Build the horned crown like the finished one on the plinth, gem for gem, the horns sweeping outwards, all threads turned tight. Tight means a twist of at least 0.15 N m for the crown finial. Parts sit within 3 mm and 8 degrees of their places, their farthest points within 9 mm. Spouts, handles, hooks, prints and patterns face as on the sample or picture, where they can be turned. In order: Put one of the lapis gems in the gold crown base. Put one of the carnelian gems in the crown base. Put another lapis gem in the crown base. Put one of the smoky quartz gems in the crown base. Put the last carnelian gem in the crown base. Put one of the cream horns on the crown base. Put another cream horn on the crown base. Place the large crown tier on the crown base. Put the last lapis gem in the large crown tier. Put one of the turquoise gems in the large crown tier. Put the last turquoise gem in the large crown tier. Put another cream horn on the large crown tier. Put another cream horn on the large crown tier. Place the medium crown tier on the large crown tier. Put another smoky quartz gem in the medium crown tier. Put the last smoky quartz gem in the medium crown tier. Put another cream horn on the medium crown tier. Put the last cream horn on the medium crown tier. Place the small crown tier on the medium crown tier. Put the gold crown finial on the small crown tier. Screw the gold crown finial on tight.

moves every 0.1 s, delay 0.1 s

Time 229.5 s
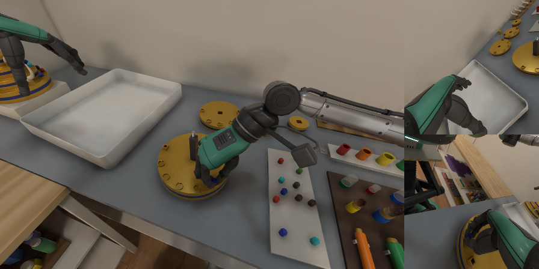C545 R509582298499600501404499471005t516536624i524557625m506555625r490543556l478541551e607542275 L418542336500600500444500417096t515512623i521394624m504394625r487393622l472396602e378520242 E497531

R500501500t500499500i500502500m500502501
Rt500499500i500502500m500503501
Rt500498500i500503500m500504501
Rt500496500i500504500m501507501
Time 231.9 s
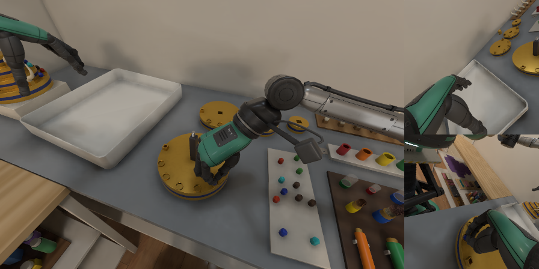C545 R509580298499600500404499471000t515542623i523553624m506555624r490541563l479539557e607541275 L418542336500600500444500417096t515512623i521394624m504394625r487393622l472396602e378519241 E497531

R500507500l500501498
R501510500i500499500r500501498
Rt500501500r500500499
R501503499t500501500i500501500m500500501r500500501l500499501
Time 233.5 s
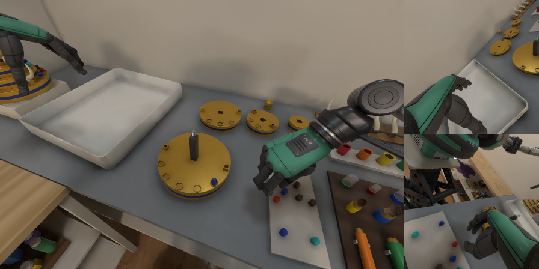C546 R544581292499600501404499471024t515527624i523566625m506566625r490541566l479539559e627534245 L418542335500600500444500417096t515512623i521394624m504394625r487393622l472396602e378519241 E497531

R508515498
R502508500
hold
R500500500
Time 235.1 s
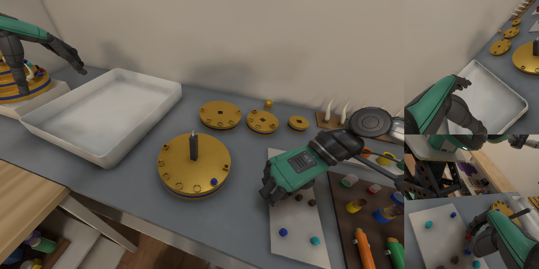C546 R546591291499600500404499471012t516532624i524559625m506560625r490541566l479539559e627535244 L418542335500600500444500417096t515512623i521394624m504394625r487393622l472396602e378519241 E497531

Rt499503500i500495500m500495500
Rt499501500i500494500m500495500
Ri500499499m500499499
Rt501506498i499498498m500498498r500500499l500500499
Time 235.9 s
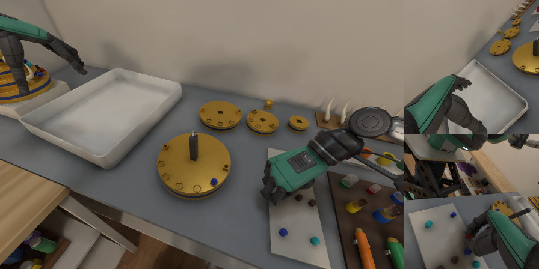C546 R546589291499600500404499471005t516535623i524555625m507556625r490540563l479539556e627534244 L418542335500600500444500417096t515512623i521394624m504394625r487393622l472396602e378519241 E497531

R478471501l501501498
R463472503r500500497l501501498
R451480504r500500497l500500498e481507543
R444487504e475508549
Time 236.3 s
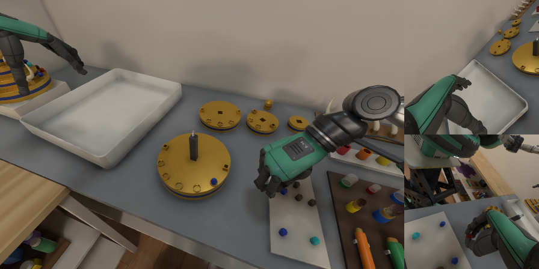C545 R535579292500600500404499471005t516535623i524554625m506556625r490541560l479541554e623537255 L418542335500600500444500417096t515512623i521394624m504394625r487393622l472396602e378519241 E497531

R443489504r500501497l500500498e470507549
R448491503e469507543
R457492502e472503534
R462496502r499501499l500501499
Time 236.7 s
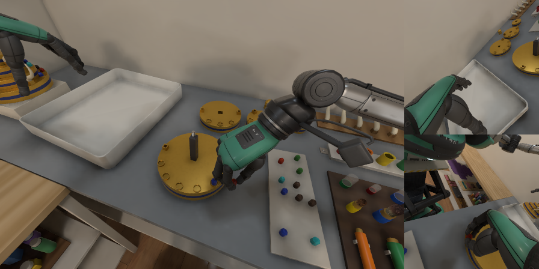C545 R514575293500600499404500471005t516535623i524554625m506556625r491541557l479540552e610539272 L418542335500600500444500417096t515512623i521394624m504394625r487393622l472396602e378519241 E497531

R461501502
R466507502
R479514501
R492514500
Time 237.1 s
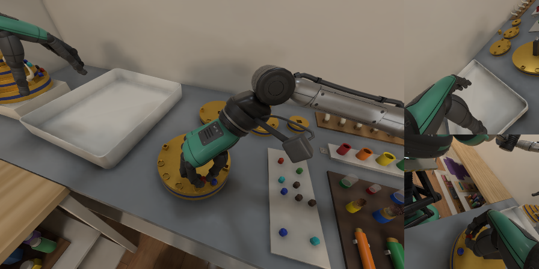C546 R501575294500600499404500471005t516535623i524554625m506556625r490542556l478541551e602540280 L418542335500600500444500417096t515512623i521394624m504394625r487393622l472396602e378519241 E497531

R498508500
hold
hold
hold
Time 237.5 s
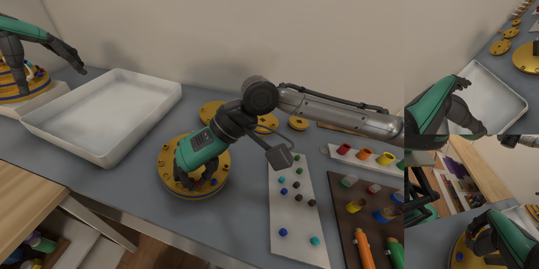C546 R498579294500600499404499471005t516535623i524554625m506556625r490542556l478541551e600542281 L418542335500600500444500417096t515512623i521394624m504394625r487393622l472396602e378519241 E497531

hold
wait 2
R501504499
R501508498
R500510498
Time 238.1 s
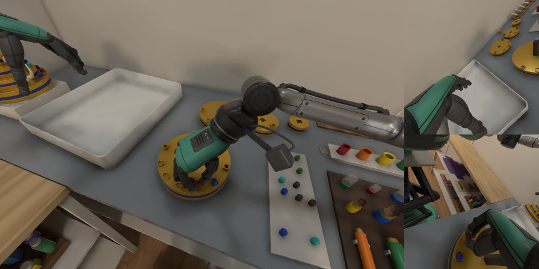C546 R498580294499600499404499471005t516535623i524554625m506556625r490542556l478541551e600542281 L418542335500600500444500417096t515512623i521394624m504394625r487393622l472396602e378519241 E497531

R500508499t500507498i499496499m500496498r500501500
R500504500t500502500i500499500m500499500
R500501500t500499500i500501500m500501500r500499500
R500500500i500502500m500502501r500499500
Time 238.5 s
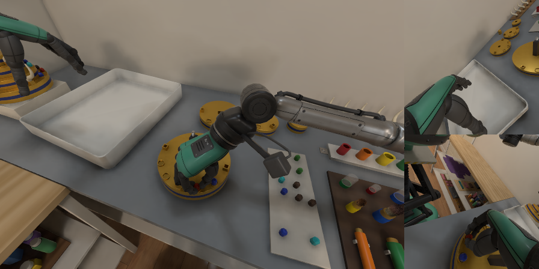C545 R498582293499600500404499471006t515534624i524554625m506555624r490543556l478541551e601544281 L418542335500600500444500417096t515512623i521394624m504394625r487393622l472396602e378519242 E497531

Rt500499500i500503500m500503501
Rt500498500i500503500m500504501
hold
Rm500504501
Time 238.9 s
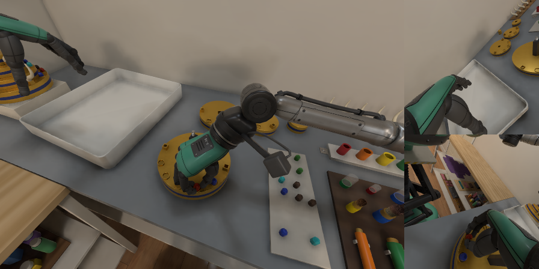C546 R498582293499600499404499471012t515531624i524558625m505558624r490541556l478541551e601544280 L418542335500600500444500417096t515512623i521394624m504394625r487393622l472396602e378519241 E497531

Rt500501500m500504501
Rt500502500
Rm500504501
hold
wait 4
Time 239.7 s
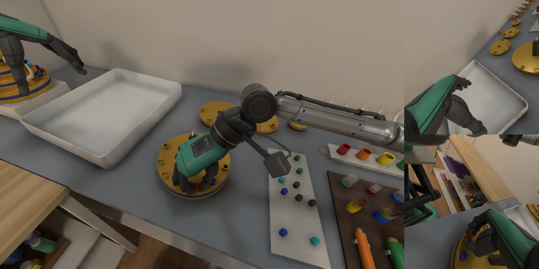C546 R498582293499600499404499471011t515533624i524558625m505561625r490541556l478541551e601544280 L418542335500600500444500417096t515512623i521394624m504394625r487393622l472396602e378519241 E497531

Rm500501501
R500497500m500500501
R501492501
R501490502t500503500i500499500m501497500r500499510l501498509
R501493501m501498499r500499509l501498508
R500497500t500500501m501498500r500499508
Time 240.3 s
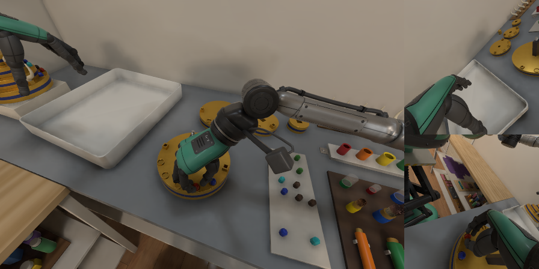C546 R499580294499600499404499471009t515535624i524558625m506559625r490540561l479540556e601543281 L418542335500600500444500417096t515512623i521394624m504394625r487393622l472396602e378519241 E497531

Rt499500500m500499500
Rt500505498i499498499m500497499r500500499l500500499
Rt500507498i499497499m500496498r500500497l500500497
R500500500
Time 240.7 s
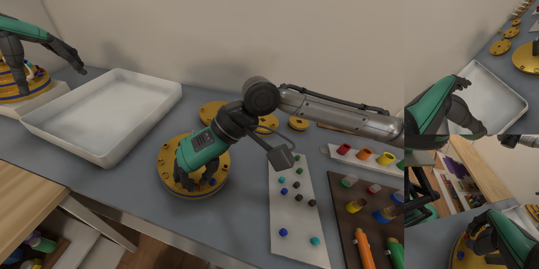C546 R499579294499600499404499471007t515536624i524557625m506558625r490540566l479539559e600543281 L418542335500600500444500417096t515512623i521394624m504394625r487393622l472396602e378519241 E497531

Rm500498499r500500497l500500498
Rl500501498
Rr500501498
Rt500499500r500501498l500501498
R500503500t500498501i500501501m500500501
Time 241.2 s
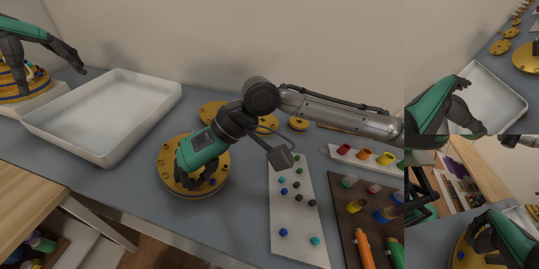C546 R499579294499600499404499471000t515541622i523554624m506556624r490540561l479540555e600543281 L418542335500600500444500417096t515512623i521394624m504394625r487393622l472396602e378519241 E497531

R500505500r500501498
R501509499t500499500e501499499
R501510499t500501500i500499500
R501504499t500499500i500501500m500500499r500500501l501499501
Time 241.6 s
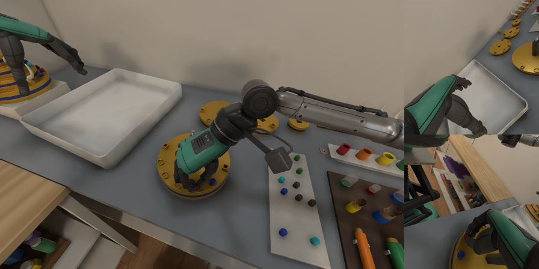C545 R498582294499600500404499471003t515539623i523556625m506557625r490542559l478541554e601543281 L418542336500600500444500417096t515512623i521394624m504394625r487393622l472396602e378519242 E497531

R502497500t500495501i500504500m500503500r500500503l500500503
R501486499t500493501i500506500m500505500r500499504l500499505
R503476499t500495501i501504500m500503500
R516473499t500492500i501507500m500507500r500500502l501499503
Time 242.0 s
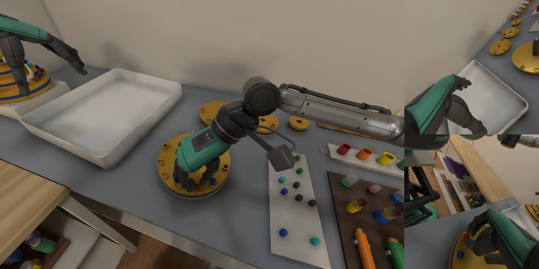C546 R499577294499600499404499471013t515533624i523561625m506561625r490541563l478540558e601541281 L418542335500600500444500417096t515512623i521394624m504394625r487393622l472396602e378519241 E497531

R532478500r500500502
R545490501i500504500r500500502
R551501501
R554507502r500500501e533494460
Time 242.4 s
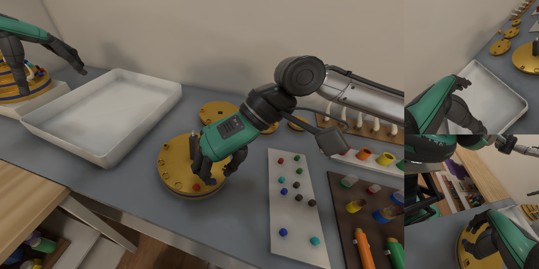C545 R515572294499600500404499471024t515527624i524566625m506566625r490541565l479539560e612539271 L418542335500600500444500417096t515512623i521394624m504394625r487393622l472396602e378519241 E497531

R554508502
R550507502
R545507501
R539507501500500499500
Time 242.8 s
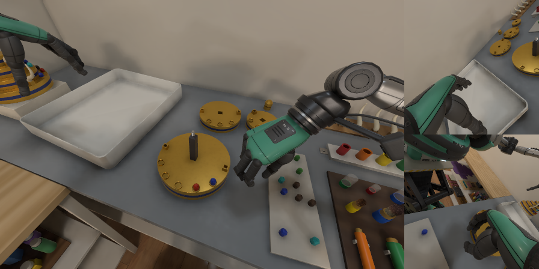C545 R535575295499600500404499471024t515527624i524566625m506567625r490541565l479539560e623536255 L418542336500600500444500417096t515512623i521394624m504394625r487393622l472396602e378519241 E497531

R535508501
R534512501
R534518501
R524521501
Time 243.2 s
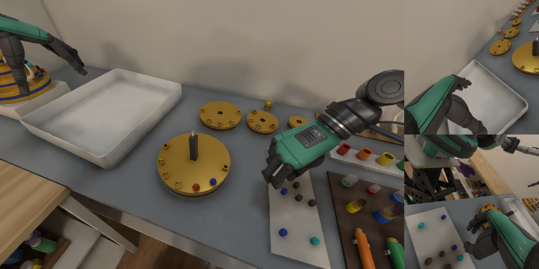C545 R549580296499600500404499471024t515527624i524566625m506567625r490541565l479539560e627534244 L418542336500600500444500417096t515512623i521394624m504394625r487393622l472396602e378519241 E497531

R511519501
R502511500
R500504500
hold
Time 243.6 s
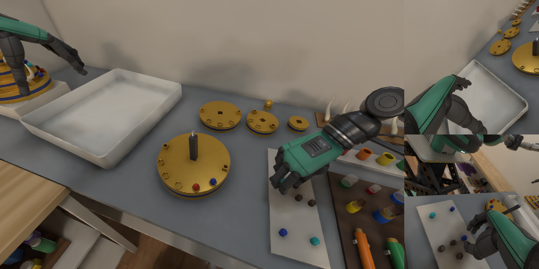C545 R552585296500600500404500471024t515527624i524566625m506567625r490541565l479539560e627534243 L418542336500600500444500417096t515512623i521394624m504394625r487393622l472396602e378519241 E497531

hold
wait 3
R500505500
R500511499t500502500i500498500m500498500
R500514499t500504500i500496500m500496500
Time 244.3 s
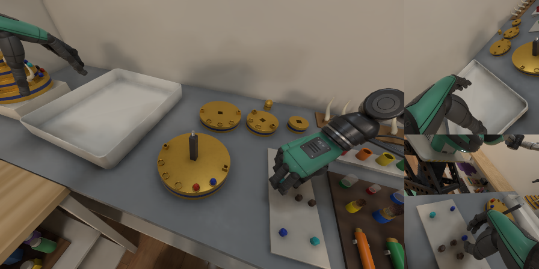C545 R552587296500600500404500471024t515527624i524566625m506566625r490541565l479539560e627534243 L418542336500600500444500417096t515512623i521394624m504394625r487393622l472396602e378519241 E497531

R500512500m500496500
R500507500t500503500i500496500m500496500
Rt500503500i500496500m500496500
Ri500496500m500496500
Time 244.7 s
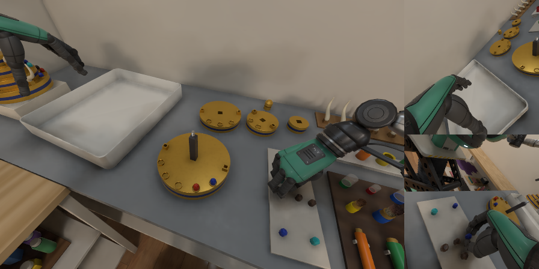C545 R552591296500600500404500471014t515532624i524561625m506561625r490541565l479539560e627535243 L418542336500600500444500417096t515512623i521394624m504394625r487393622l472396602e378519241 E497531

Rt500503500i500496500m500496500
Rt500503500i500495500m500495500
Rt500503500i500495500m500495500
Rt500499500i500495500m500495500
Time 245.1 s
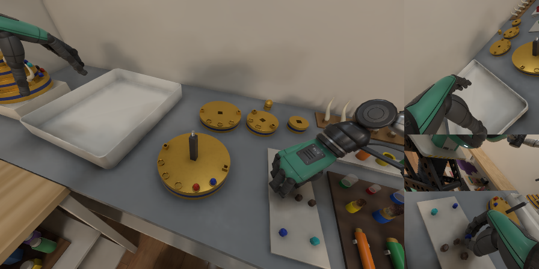C545 R552591296500600500404500471008t515534624i524556625m506557625r490541565l479539560e627535243 L418542336500600500444500417096t515512623i521394624m504394625r487393622l472396602e378519241 E497531

Rt500502499i499499499m500499499
R500500500t501508498i499498499m500499499r500500499l500500498
R500496500t501513496i499498498m499498498r500500497
R500488500i499496499m499496498l501500497
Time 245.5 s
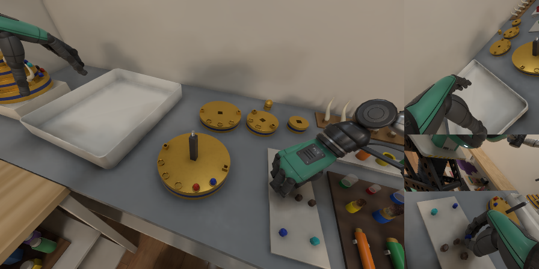C545 R552590296500600500404500471006t515535624i524555625m506556625r490541564l479539558e627535243 L418542336500600500444500417096t515512623i521394624m504394625r487393622l472396602e378519241 E497531

R498476500i499494498m499494497r500500497
R494464498t501509498r500500497l501500497
R485458495
R473460492i498494498r499500497l500500498
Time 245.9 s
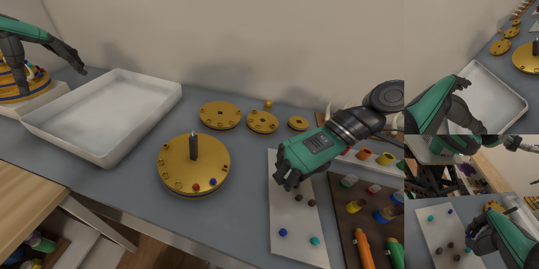C545 R550577295500600500404500471004t515536624i524555625m506555625r491540561l480539555e627533244 L418542336500600500444500417096t515512623i521394624m504394625r487393622l472396602e378519241 E497531

R461471488r499500497l500500498e493499522
R453483485
R448493485t501510497m500496498r500501498l500501498
R446499486
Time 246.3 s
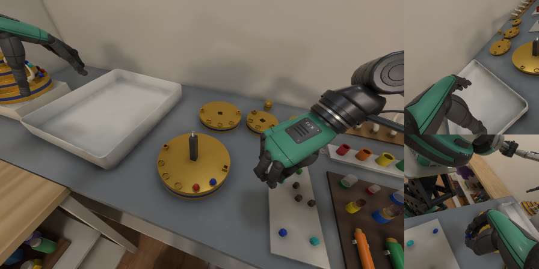C545 R535570291500600500404500471005t515536624i524555626m506555625r490540558l479539553e624534251 L418542336500600500444500417096t515512623i521394624m504394625r487393622l472396602e378520242 E497531

R446501491
R446502496e470507544
R446502505r500501499l500501499e464505545
R447502513e459504543
